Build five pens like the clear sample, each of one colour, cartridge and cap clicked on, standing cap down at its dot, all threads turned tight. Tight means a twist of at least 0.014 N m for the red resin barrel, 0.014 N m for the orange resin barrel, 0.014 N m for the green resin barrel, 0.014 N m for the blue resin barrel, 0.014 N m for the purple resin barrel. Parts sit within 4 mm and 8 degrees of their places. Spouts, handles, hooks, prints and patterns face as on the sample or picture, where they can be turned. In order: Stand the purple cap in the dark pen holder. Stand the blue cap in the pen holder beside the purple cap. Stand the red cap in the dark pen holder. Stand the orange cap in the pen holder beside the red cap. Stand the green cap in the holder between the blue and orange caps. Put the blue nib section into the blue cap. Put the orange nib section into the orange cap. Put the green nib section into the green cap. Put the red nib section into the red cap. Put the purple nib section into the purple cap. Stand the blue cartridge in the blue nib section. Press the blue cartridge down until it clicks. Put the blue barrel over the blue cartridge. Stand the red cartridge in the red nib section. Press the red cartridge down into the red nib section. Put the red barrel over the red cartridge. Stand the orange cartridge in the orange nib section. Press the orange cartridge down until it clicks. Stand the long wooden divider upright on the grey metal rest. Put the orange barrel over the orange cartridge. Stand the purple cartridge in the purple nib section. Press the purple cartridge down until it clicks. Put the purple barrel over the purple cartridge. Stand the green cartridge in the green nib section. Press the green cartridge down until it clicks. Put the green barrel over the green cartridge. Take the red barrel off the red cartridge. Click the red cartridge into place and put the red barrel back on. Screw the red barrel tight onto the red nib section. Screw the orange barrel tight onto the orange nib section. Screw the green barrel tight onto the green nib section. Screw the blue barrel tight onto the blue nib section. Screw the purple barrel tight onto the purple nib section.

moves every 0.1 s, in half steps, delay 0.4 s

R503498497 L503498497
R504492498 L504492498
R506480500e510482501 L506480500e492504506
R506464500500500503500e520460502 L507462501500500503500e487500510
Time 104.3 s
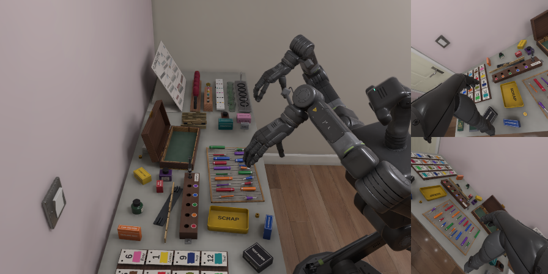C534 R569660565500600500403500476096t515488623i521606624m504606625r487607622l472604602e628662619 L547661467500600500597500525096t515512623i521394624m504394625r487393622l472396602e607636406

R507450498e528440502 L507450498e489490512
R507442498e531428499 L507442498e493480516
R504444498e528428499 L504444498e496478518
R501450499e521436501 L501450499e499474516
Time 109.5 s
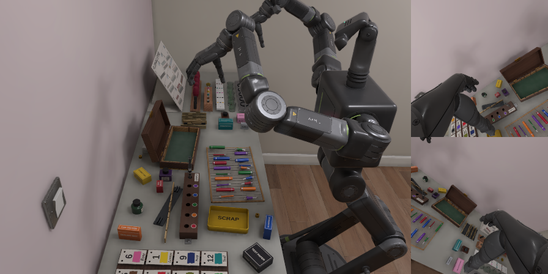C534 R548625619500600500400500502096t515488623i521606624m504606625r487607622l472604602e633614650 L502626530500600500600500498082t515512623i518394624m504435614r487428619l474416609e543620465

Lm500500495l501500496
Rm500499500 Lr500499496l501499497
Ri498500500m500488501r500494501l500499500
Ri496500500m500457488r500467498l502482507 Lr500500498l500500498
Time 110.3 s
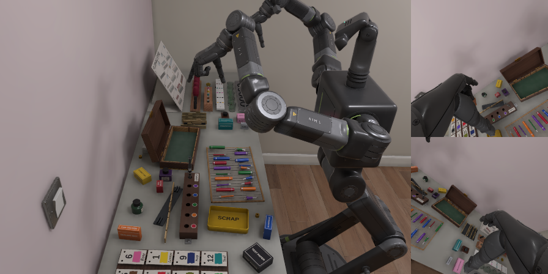C534 R548625619500600500400500502095t515488623i519606624m504591625r487597623l472600604e633614650 L502626530500600500600500498072t515512623i516395624m506456574r490460567l479461560e543620465

Rm500498493l500499479
Rm500500495l501500496
R500502494500496500500t500505501i499495501r500501495l501501496 Lt500495501i500504501
R500508489500490500500t500510501i499489501 Lt500490501i499510501
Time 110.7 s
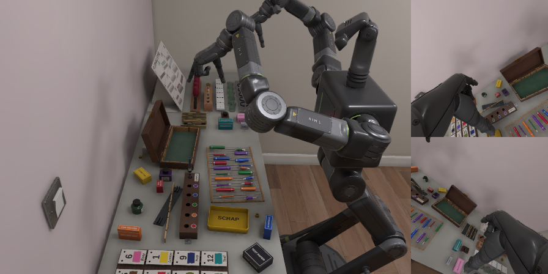C534 R548625619500600500400500502072t515488623i516605624m506544579r490540572l478538567e633614650 L502626530500600500600500498072t515512623i516395624m506456574r490460566l479461559e543620465

R498522479500480500500t500512501i500489501 Lt500489501i500511501
R497544469501468501500t500513500i500488500r500500499 Lt500487500i500513500
R496566460501460501500t500512500i500487500 Lt500488500i500513500
R495580456501454501500t500513500i500487500 Lt500487500i500513500
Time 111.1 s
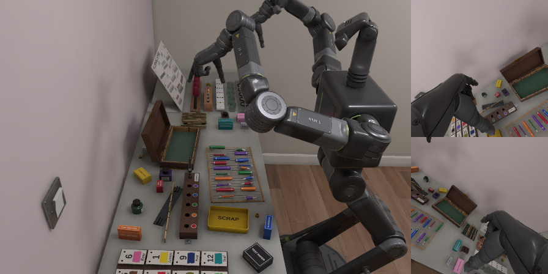C534 R548626618500600500400500499064t515492624i515600625m506544574r490540567l479539560e633615651 L502626530500600500600500498065t515508624i515399625m506456574r490460566l479461559e543620465

R495588453501452501500t500514500i500487500 Lt500486500i500513500
R495592453501450501500t500513500i500488500 Lt500487500i500512500
R496590455501452501500t500510500i500488500 Lt500490500i500512500
R496590455501452501500t500509500i500488500e446626495 Lt500491500i500511500
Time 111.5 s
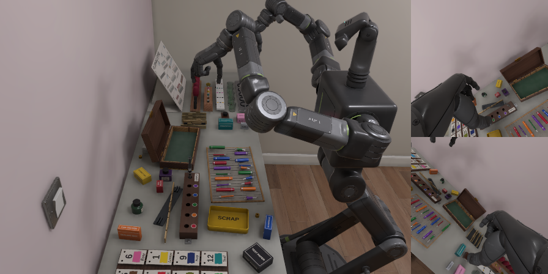C534 R547637612499600500403499474041t515508624i515584625m506544574r490540566l479539559e628627655 L502626530500600500600500498041t515492624i515416625m506456574r490460566l479461559e543620465

R495590456501454501500t500508500i500489500e462606488 Lt500492500i500504500
R495592456501456501500t500509500i500495500 Lt500496500i500504500
R496592455501456501500t500502499i500496499 Lt500497500
R498592456501454501500t502520494i504479493m500500498r500500498l500500499 Lt500497499i500504499
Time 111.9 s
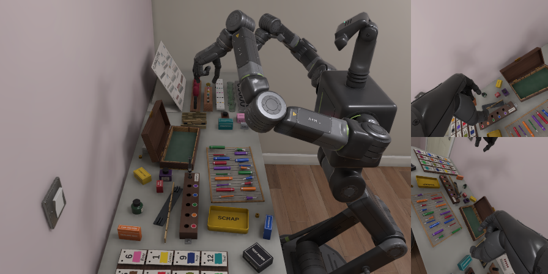C534 R546656603498600501417499444020t515521624i515570625m506543574r490540566l479539559e617651656 L502626530500600500600500498021t515479624i515430625m506456574r490460566l479461559e543620465

R498590459501454501500t500502500i500499500m500500501r499500500l500499500 Lt502479493i503521493m500500498r500500498l500500499
R496592458501456501500t501512497i501490497m500500499r500500499 Lt500499500i500501500m500500501r499500500l500501500
R495592459501456501500t503526488i504478487m500500498r500501498l500500498 Lt501483495i502516495m500500499r500500498l500500499
R496592458501456501500t499498501i499502501m500500501r500500501l500500501 Lt499509503i498489503m500500501r500500501l500500501
